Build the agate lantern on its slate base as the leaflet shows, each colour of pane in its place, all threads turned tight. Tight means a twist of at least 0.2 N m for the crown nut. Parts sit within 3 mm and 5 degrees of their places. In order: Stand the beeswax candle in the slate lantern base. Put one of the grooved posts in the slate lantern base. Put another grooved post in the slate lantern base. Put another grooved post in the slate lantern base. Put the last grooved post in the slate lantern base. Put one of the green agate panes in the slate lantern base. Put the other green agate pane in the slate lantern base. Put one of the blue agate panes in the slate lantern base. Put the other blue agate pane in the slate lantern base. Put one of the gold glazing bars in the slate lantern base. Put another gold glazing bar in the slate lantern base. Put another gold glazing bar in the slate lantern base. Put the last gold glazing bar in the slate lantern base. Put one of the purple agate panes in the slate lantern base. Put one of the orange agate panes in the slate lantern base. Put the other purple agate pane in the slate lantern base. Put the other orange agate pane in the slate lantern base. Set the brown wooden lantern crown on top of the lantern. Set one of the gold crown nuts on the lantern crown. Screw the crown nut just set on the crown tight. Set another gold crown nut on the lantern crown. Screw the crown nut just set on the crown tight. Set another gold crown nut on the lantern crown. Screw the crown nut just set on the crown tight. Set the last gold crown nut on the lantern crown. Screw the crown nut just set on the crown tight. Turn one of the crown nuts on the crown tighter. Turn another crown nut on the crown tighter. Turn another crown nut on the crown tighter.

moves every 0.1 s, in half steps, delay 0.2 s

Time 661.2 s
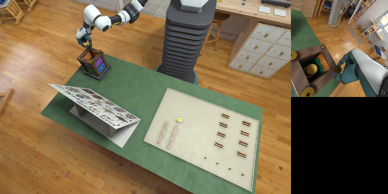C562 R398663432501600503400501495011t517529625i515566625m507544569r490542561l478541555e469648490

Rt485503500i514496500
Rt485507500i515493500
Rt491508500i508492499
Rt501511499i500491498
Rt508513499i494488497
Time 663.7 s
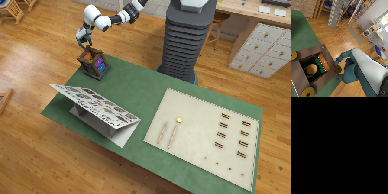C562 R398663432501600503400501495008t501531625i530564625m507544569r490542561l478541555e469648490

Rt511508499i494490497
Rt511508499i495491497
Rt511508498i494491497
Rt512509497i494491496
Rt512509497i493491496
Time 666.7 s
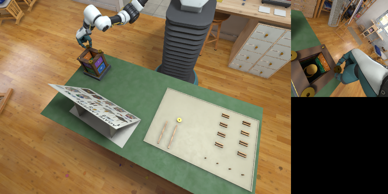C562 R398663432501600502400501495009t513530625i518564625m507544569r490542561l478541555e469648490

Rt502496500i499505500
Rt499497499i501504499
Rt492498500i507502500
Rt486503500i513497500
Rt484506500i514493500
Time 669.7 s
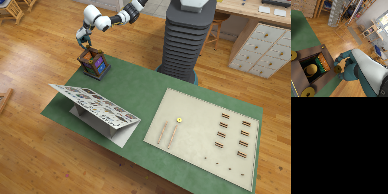C562 R398663432501600503400501495002t501535625i530560625m507544569r490542561l478541555e469648490

Ri495491497
Rt511508498i494491497
Rt512509497i493491496
Rt513510497i493491496
Rt513511496i494490496
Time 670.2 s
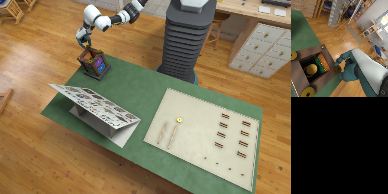C562 R398663432501600502400501495003t505534625i526561625m507544569r490542561l478541555e469648490

Rt512513496i495489496
hold
Rt504500500i497500500
R504496501t502497499i498503500
Rt501496499i499505500
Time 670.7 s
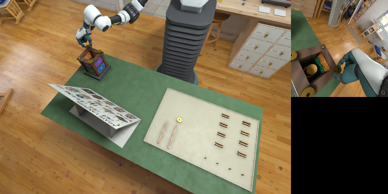C562 R398663432501600503400501495009t516530625i516564625m507544569r490542561l478541555e469648490

Rt498497499i502503499
Rt491499500i508501500
Rt485503500i513497500
Rt484507500i514494500
Rt491508500i508492500
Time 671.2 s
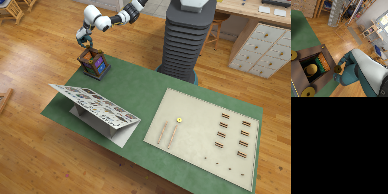C562 R399663432501600503400501495015t515526624i517569625m507544569r490542561l478541555e469648490

Rt501511500i501490499
Rt509513499i495488497
Rt510513498i493488496
Rt511508499i494491497
R502496501
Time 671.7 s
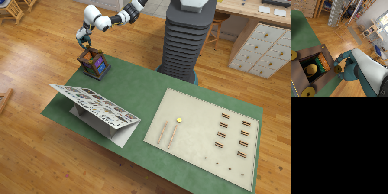C562 R399663432501600503400501495001t502536625i530560625m507544569r490542561l478541555e469648490

Rt512507498i495491496
Rt512508497i494491496
Rt513509497i493491496
Rt512511496i493490496
Rt512512496
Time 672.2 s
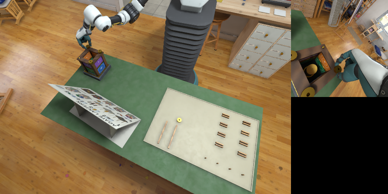C562 R398663432501600503400501495004t506533625i525561625m507544569r490542561l478541555e469648490

Rt510514496i496488496
Rt508514496
Rt503499500i497502500
Rt502496500i499505500
Rt500496500i500505500
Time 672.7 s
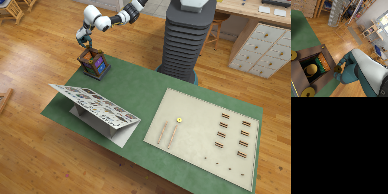C562 R398663432501600503400501495009t516530625i515564625m507544569r490542561l478541555e469648490

Rt494498500i506502500
Rt487502500i512498500
Rt484506500i515494500
Rt488508500i511493500
Rt497509499i503492499
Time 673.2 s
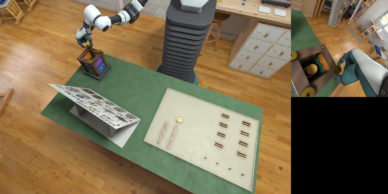C562 R398663432501600503400501495015t512527625i521569625m507544569r490542561l478541555e469648490

Rt505512499i496489498
Rt510513498i493487497
Rt511508499i494490497
Rt511508499i495491497
Rt511508498i494491496
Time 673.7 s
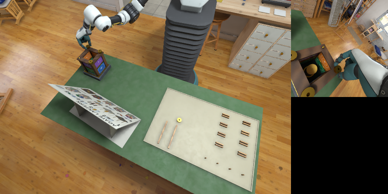C562 R398663432501600503400501495001t502536625i529559625m507544569r490542561l478541555e469648490

Rt512509497
Rt512510497i493491496
Rt513511496i494490496
Rt512512496i494489496
Rt511513496i496488496
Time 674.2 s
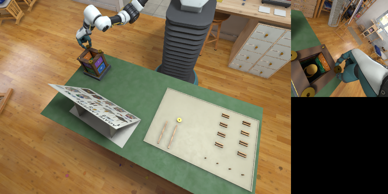C562 R398663431501600502400501495006t507532625i524562625m507544569r490542561l478541555e469648490

Rt509514496
Rt504500500i498501500
Rt502497500i498504500
Rt501496499i499505499
Rt496497499i502503499
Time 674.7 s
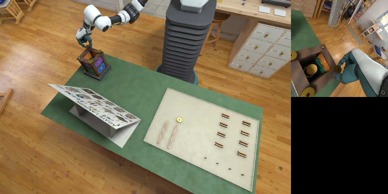C562 R398663432501600503400501495009t517530625i516565625m507544569r490542561l478541555e469648490

Rt489500500i509500500
Rt484504500i514496500
Rt486507500i514493500
Rt493509500i507492500
Rt503511500i499490499
